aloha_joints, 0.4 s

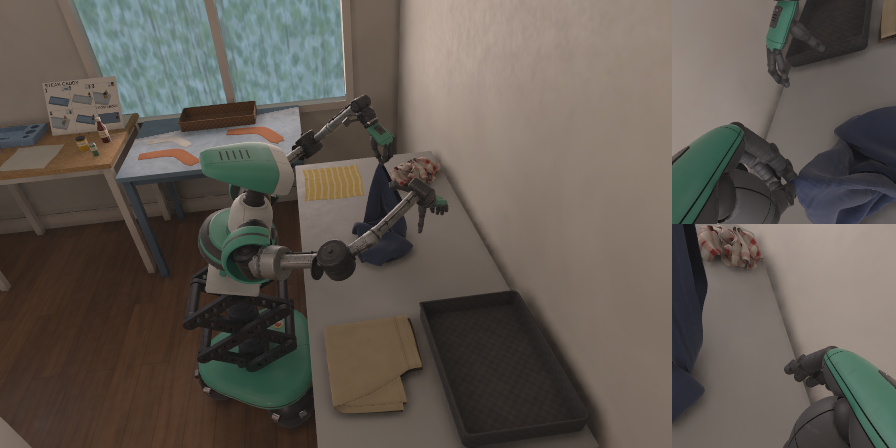R joints 122 31 -79 60 104 -75 -19, 692 -127 207, 1 1 -100, 65 76 2, 96, tips 15 -12 123, 21 106 124, 4 106 125, -13 107 122, -28 104 102. L joints 118 39 -55 80 94 -95 -5, 587 150 294, 0 1 -100, -64 76 1, 0, tips 16 -47 121, 22 -58 126, 5 -50 122, -12 -50 122, -28 -52 109. Torso joints 115. Base. Camera 289 -1300 1173, 6 78 -62, 99 -12 -6
[2.058, 0.681, -0.965, 1.395, 1.649, -1.659, -0.086, 0.00, 0.016, -0.047, 0.121, 0.022, -0.058, 0.126, 0.005, -0.050, 0.122, -0.012, -0.050, 0.122, -0.028, -0.052, 0.109, 2.124, 0.540, -1.387, 1.042, 1.812, -1.312, -0.330, 1.00, 0.015, -0.012, 0.123, 0.021, 0.106, 0.124, 0.004, 0.106, 0.125, -0.013, 0.107, 0.122, -0.028, 0.104, 0.102, 0.115, 0.000, 0.000, 0.000]

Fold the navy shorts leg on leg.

[1.936, 0.631, -0.919, 1.329, 1.581, -1.663, -0.135, 0.00, 0.019, -0.065, 0.112, 0.020, -0.040, 0.118, 0.004, -0.049, 0.122, -0.012, -0.050, 0.122, -0.028, -0.052, 0.109, 1.972, 0.526, -1.421, 1.007, 1.807, -1.221, -0.386, 1.00, 0.015, -0.012, 0.123, 0.021, 0.106, 0.124, 0.004, 0.106, 0.125, -0.013, 0.107, 0.122, -0.028, 0.104, 0.102, 0.158, 0.000, 0.000, 0.000]
